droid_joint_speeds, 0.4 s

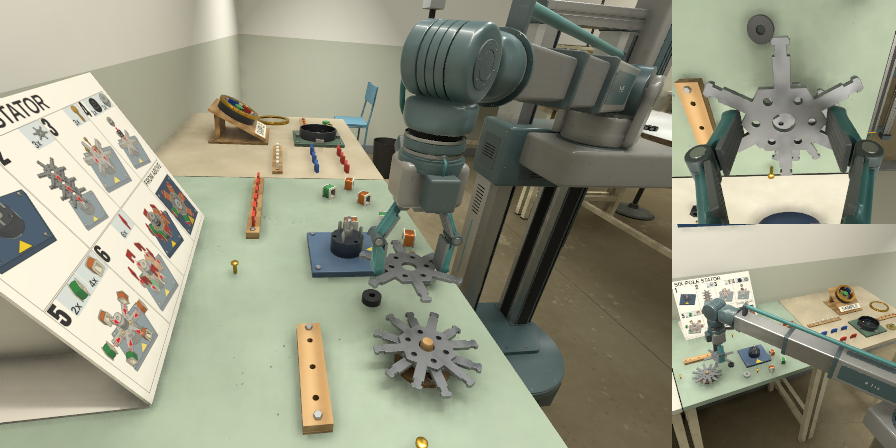R joints 53 94 156 183 0 -94 -53, 527 -638 958, 0 0 -100, 0 100 0, 68. Torso joints 636. Camera 885 -799 1204, -87 16 -47, 14 99 7

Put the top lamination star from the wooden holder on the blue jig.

[0.28, 0.03, -0.038, -0.040, 0.00, -0.03, -0.28, 0.39, 0.000]
